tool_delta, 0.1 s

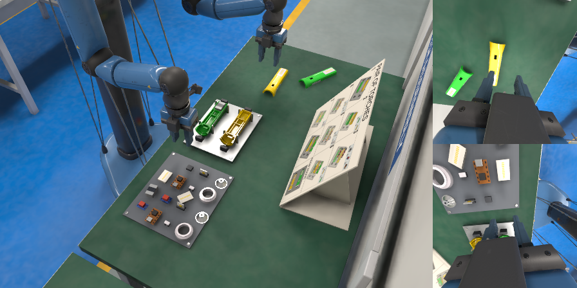R -119 860 770, 1 100 1, -92 0 40, 36. L 168 839 1123, 0 100 0, -88 0 48, 46. Base. Camera 940, -2 75 66, 100 2 0

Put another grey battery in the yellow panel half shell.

R554507500500502498500 L500500500500500500500 B500500500
